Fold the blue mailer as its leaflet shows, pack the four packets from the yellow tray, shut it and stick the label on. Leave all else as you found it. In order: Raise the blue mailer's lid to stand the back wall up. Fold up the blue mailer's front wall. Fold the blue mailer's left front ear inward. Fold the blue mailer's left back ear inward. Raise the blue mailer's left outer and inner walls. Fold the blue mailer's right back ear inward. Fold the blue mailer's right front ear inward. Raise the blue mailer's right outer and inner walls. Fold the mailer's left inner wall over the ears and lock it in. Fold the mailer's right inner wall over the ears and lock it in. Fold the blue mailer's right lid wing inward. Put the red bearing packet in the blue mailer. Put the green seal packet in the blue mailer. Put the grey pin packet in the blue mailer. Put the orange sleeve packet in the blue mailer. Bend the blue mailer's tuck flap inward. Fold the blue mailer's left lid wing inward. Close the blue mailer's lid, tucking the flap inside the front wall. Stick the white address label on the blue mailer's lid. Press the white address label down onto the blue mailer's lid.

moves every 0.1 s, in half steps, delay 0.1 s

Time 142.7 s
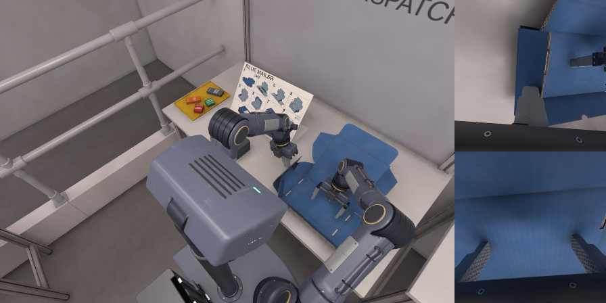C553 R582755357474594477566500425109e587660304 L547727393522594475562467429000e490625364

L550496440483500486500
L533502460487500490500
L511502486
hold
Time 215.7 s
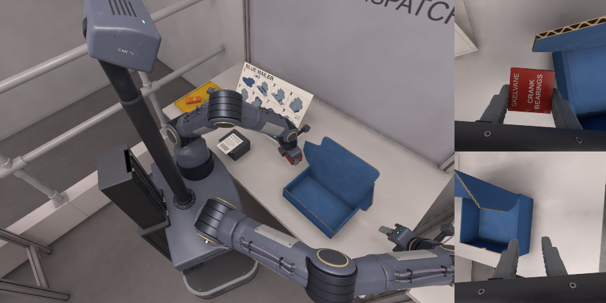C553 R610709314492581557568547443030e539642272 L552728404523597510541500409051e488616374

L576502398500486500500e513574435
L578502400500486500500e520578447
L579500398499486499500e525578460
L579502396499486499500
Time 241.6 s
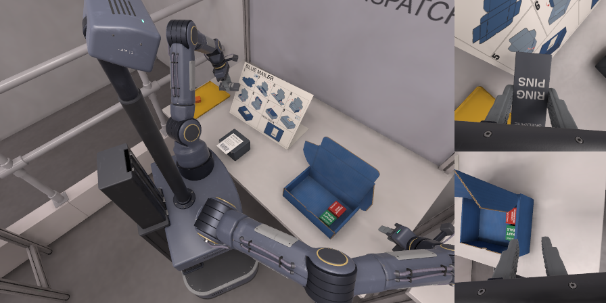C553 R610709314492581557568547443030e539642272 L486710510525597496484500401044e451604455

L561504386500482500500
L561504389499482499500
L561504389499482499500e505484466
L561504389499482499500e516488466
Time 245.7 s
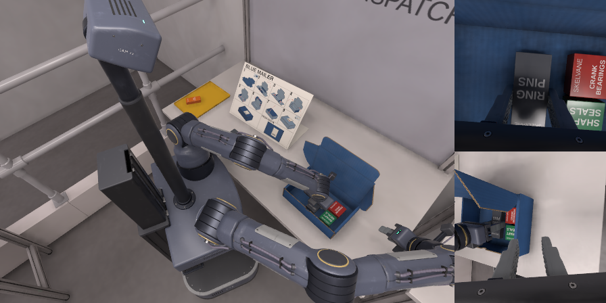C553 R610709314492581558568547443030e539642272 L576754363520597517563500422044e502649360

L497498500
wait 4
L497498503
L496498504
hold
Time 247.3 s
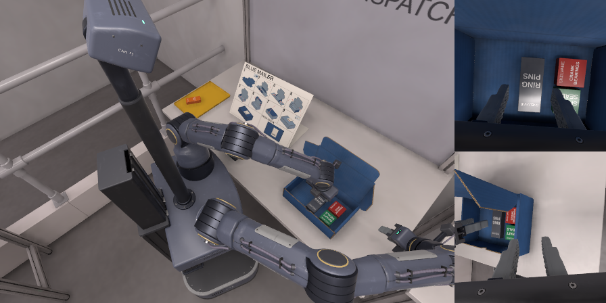C553 R610709314492581558568547443030e539642272 L575732364521596516562500422057e496637361

L452476595500506500500
L445488611500508500500
L441494618500508500500
L441494618500508500500
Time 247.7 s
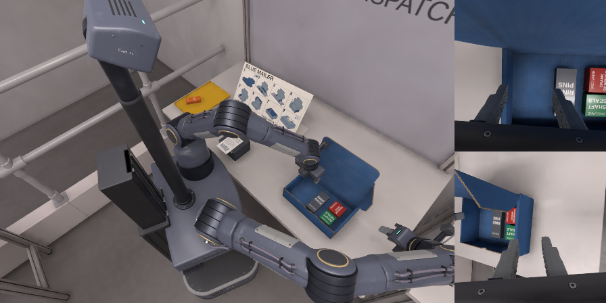C553 R610709314492581558568547443030e539642272 L566727384521597515558500419060e492623370

L441496618501508501500
L441496615501508501500
L441496618500508500500
L439496617500506500500
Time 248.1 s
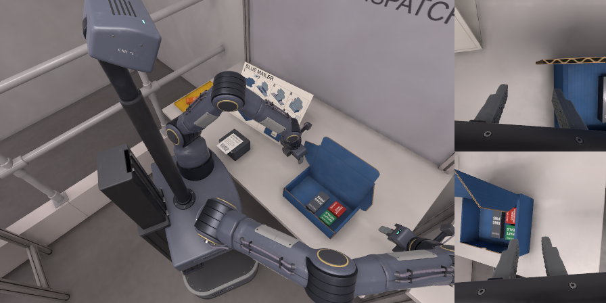C553 R610709314492581558568547443030e539642272 L554727408522597514553500415060e491612387

L441496615500506500500
L439498617501508501500
L434504611501508501500
L425510603501508499500
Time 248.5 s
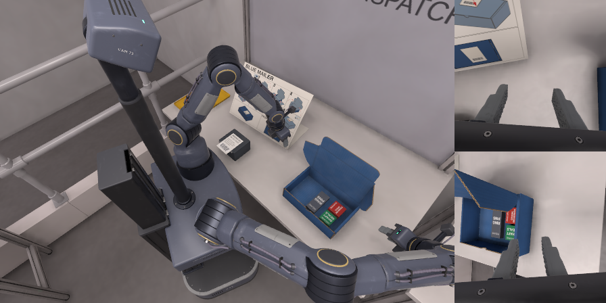C553 R610709314492581558568547443030e539642272 L542727432523597512548500412060e488605407

L414512597501508499500
L408512592500508500500
L404510588500506500500
L399508589500506500500
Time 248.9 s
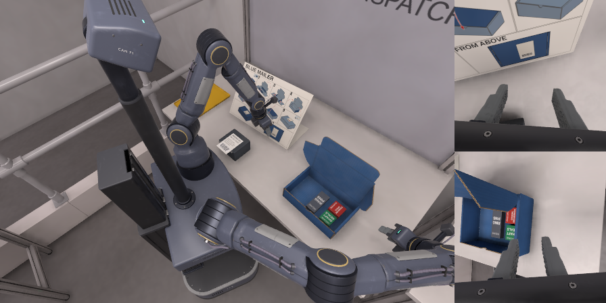C553 R610709314492581558568547443030e539642272 L525729452524597511543500410060e480603428

L399508586500508500500
L402508586501508501500
L402510586501508501500
L404508585500506500500e423512559
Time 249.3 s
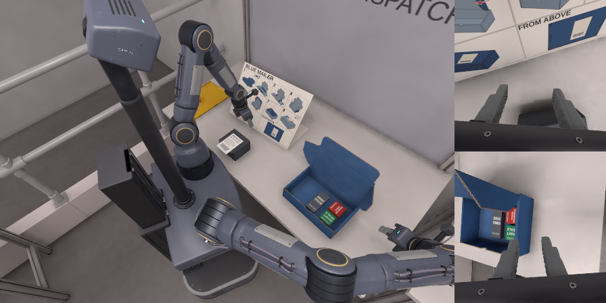C553 R610709314492581558568547443030e539642272 L505731470524596510538500407060e465603447

L405508583500506500500e431512545
L406508582500508500500e437514539
L404510582500508500500e435518538
L401510585500508500500e438520535
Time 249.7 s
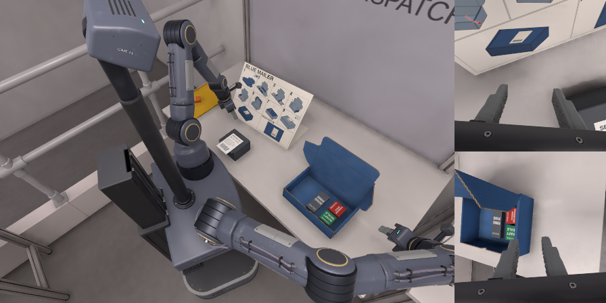C553 R610709314492581558568547443030e539642272 L486733487525596509533500406060e449605457

L399510586501508501500e445522533
L401508585501508501500
L401508585500508500500
L398510588500508500500
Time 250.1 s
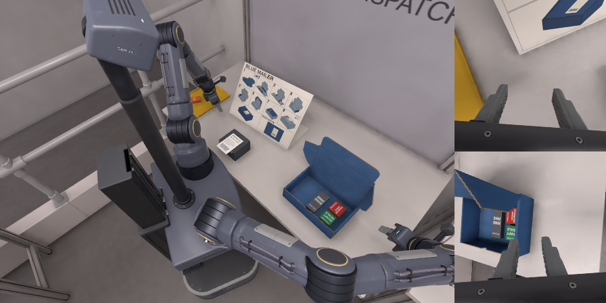C553 R610709314492581557568547443030e539642272 L466735504525596507527500404060e437609464

L398510588500508500500
L401508585501508501500
L402508586501508501500
L401510588500506500500
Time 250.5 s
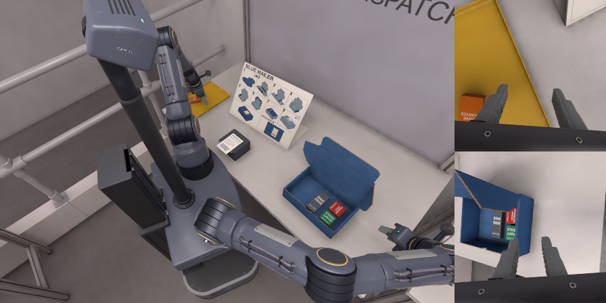C553 R610709314492581557568547443030e539642272 L446736523526597506521500402060e429616471

L401510585500506500500
L402508583500508500500
L429504559
L465502527
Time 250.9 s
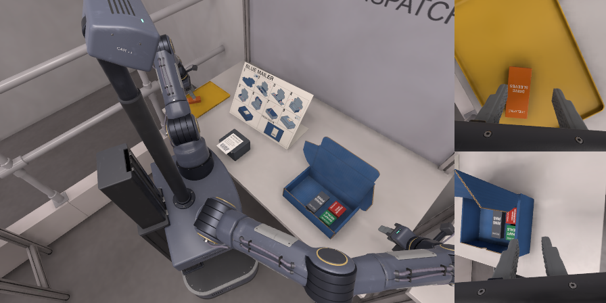C553 R610709314492581557568547443030e539642272 L429738538526596504517499401060e422628479

L494498506503500500500
hold
hold
L499518499
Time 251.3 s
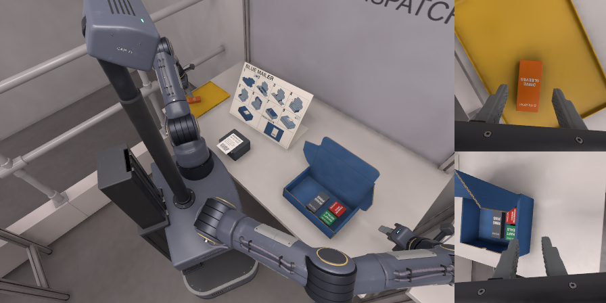C553 R610709314492581557568547443030e539642272 L424739542526596504516500401060e420632481

L500542500
L500556500
L500552500
L499544499
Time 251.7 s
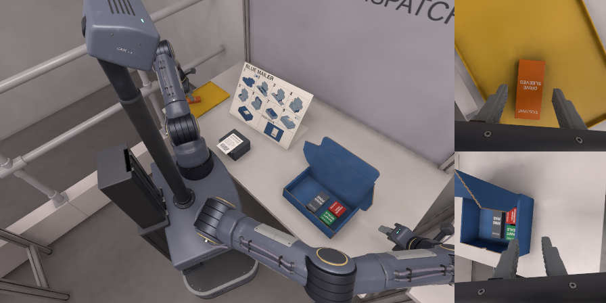C553 R610709314492581557568547443030e539642272 L425747542526596504516500401060e420636483

L499540499
L499528499
hold
hold
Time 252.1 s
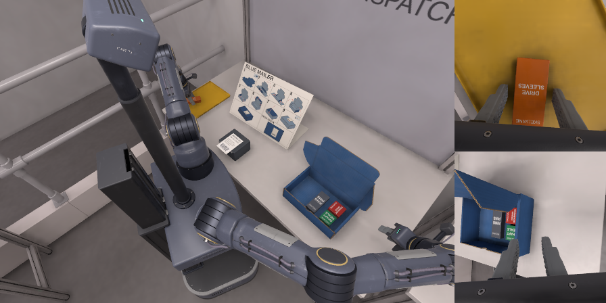C553 R610709314492581557568547443030e539642272 L425754542526596504516500401060e419642486

L499498499500500500460
L499498499500502500460
L499498499500502500460
L499498499500500500500
L499498499500500500460
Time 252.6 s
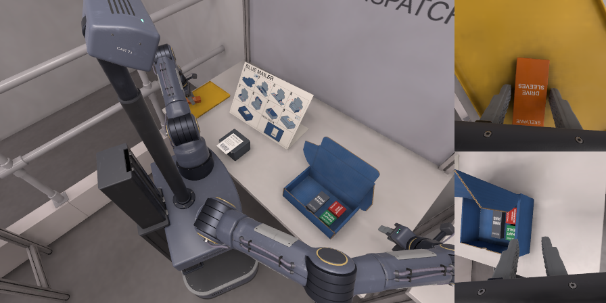C553 R610709314492581557568547443030e539642272 L425754542526596504515500401051e419642486

L499498499500500500490
L499498499500500500490
L499498499500500500490
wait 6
L500498497
hold
L500498497
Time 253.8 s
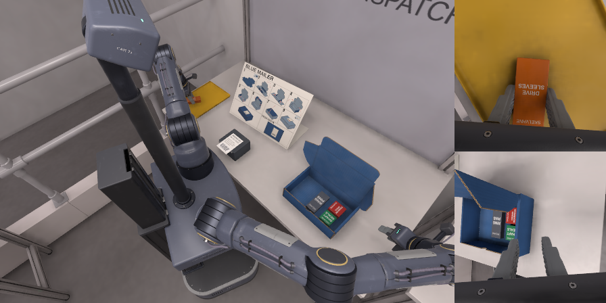C553 R610709314492581557568547443030e539642272 L424754542526596504515500401040e419642486

hold
hold
L501448496
L508402491500498500500
L528396474501496501500
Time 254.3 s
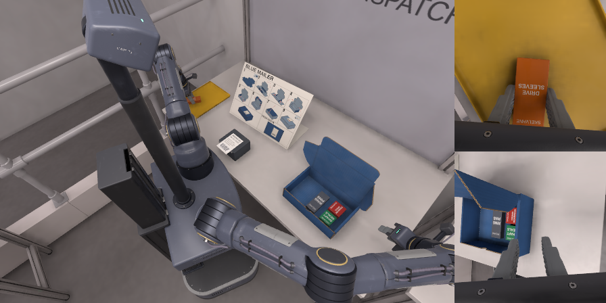C553 R610709314492581557568547443030e539642272 L425754542526596504515500401040e419639485

L554430450500496500500
L580460432500494500500
L595476422499492499500
L601484416499492499500
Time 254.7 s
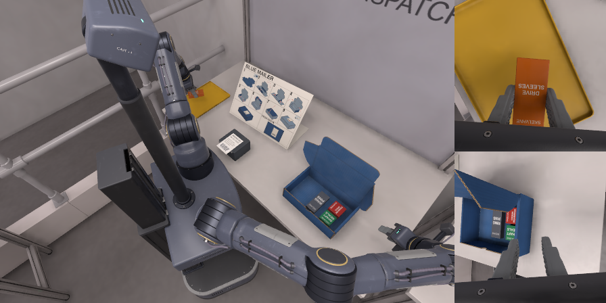C553 R610709314492581557568547443030e539642272 L435735533525597505519501402040e425623476

L602484412499492499500
L601484414500492500500
L603484414500490500500
L598486417500492500500
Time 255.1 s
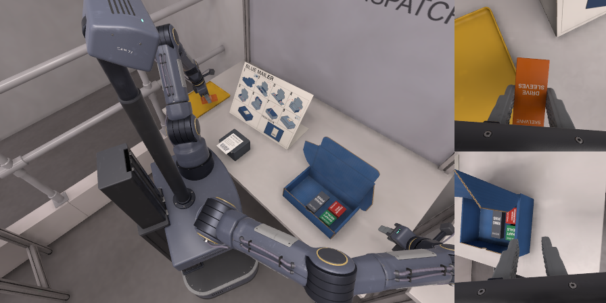C553 R610709314492581557568547443030e539642272 L456733516525597507525500403040e433612467

L599486415499492499500
L601484416499492499500
L602484415499492499500
L599484415500492500500
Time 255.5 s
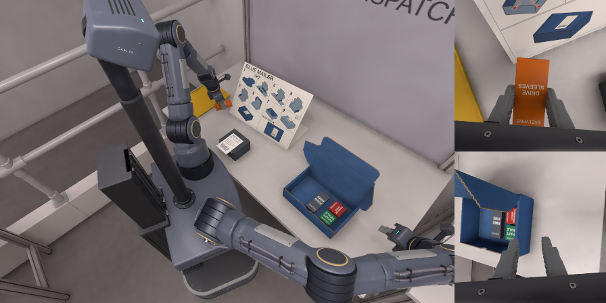C553 R610709314492581557568547443030e539642272 L477730498525597508531500405040e441606460

L598486417499492499500
L599486418499492499500
L595486419499490499500
L595484414500490500500
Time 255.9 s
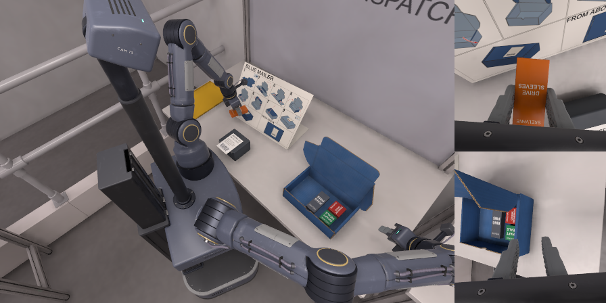C553 R610709314492581557568547443030e539642272 L495728483524597509536500407040e452603453

L591484410500492500500
L586486400501492499500
L575488394500492497500
L565488384499492499500e558494394
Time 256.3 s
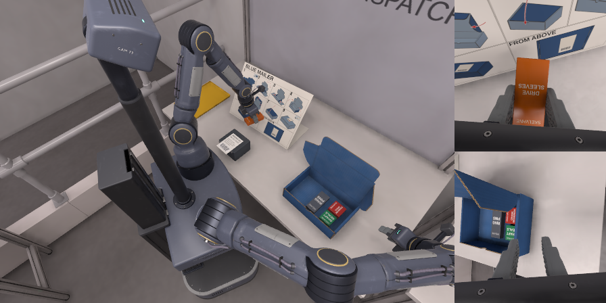C553 R610709314492581557568547443030e539642272 L516725463523597511542500409040e467600439

L555488380499492499500e546498389
L552490375500492500500e535502386
L548490379500492500500e525508396
L551494379499492499500
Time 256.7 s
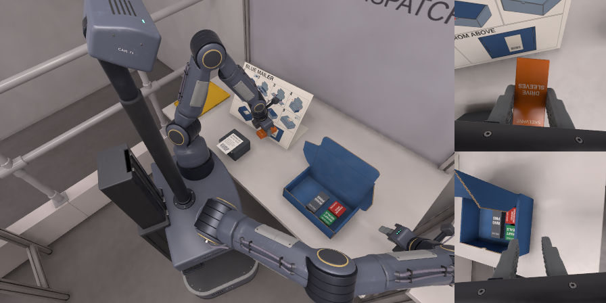C553 R610709314492581557568547443030e539642272 L527723442523597513547500412040e477599417

L553498382499492499500
L559504382499492499500
L562508387500492500500
L568514390500492500500
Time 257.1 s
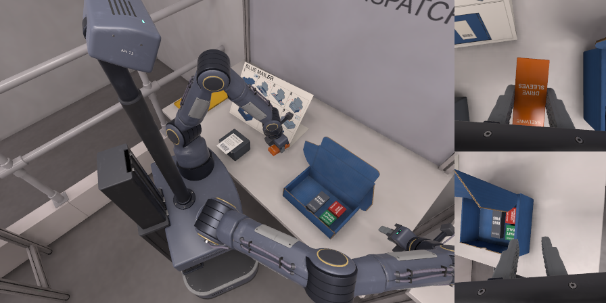C553 R610709314492581558568547443030e539642272 L540723414522597514554500416040e481603396

L572516391499492499500
L571518393499492499500
L569520397499492499500
L561530409499492499500
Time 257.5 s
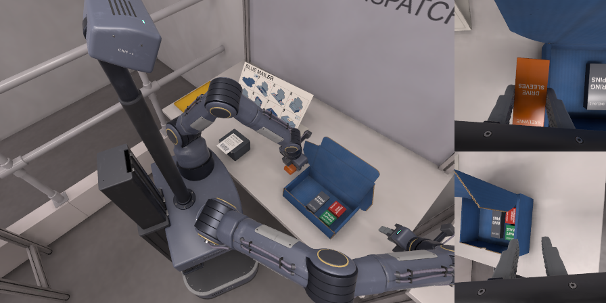C553 R610709314492581557568547443030e539642272 L555726391521597516559500419040e488614378

L547542429499494499500
L525532460
L508514486
hold
